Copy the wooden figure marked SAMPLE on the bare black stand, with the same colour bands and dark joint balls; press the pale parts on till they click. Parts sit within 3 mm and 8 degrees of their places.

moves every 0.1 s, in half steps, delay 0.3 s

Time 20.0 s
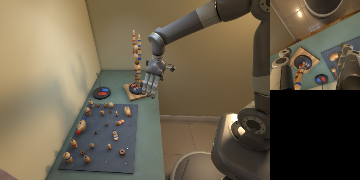C539 R526624418500600500444500417152t500408676i530590678m500590678r470590678e593511360

hold
Ri500503499r500503499
Ri500513494r500513494
Ri500520490r500520490
Ri500528483r500528483
Ri500522485r500522485
Ri500512491r500512491
Ri500506495r500506495
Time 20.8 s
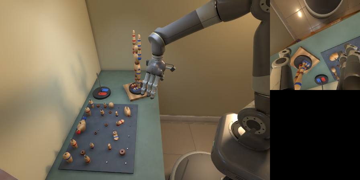C539 R526624418500600500444500417152t500408676i530611668m500590678r470611668e593511360

hold
hold
R504500494
R511500481
R521500462
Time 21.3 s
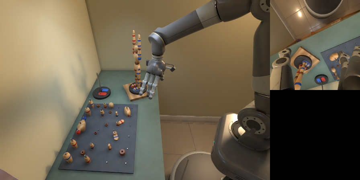C539 R526624418500600500444500417152t500407676i530623658m500590678r470623658e593511360

R534502443
R541502431
R544502423
R548502418
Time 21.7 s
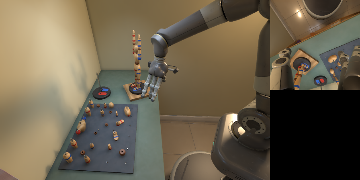C539 R529625412500600500444500417152t500407676i530623658m500590678r470623658e595510357

R548502418
R546502420
R543502427
R534502441
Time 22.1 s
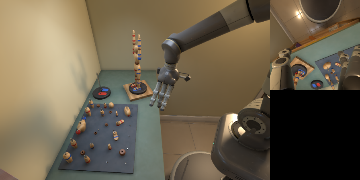C539 R541625393499600501444500417152t500407676i530623658m500590678r470623658e606505337

R521502460
R511500481
R504500494
hold
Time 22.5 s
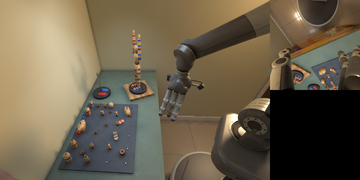C539 R549626380499600501444500417152t500407676i530623658m500590678r470623658e614505325

hold
hold
B499500497
B497500489
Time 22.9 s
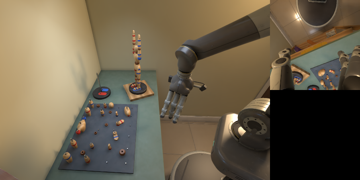C539 R549626379500600500444500417152t500407676i530623658m500590678r470623658e614505325

B493500477
B490500465
B487501455
R502500502 B484501446
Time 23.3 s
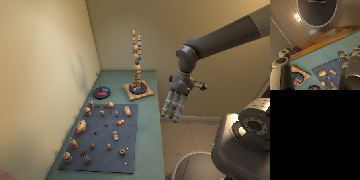C539 R552626381500600500441500419152t500407676i530623658m500590678r470623658e615505324

B481501440
B480501434
B478501428
B477502424
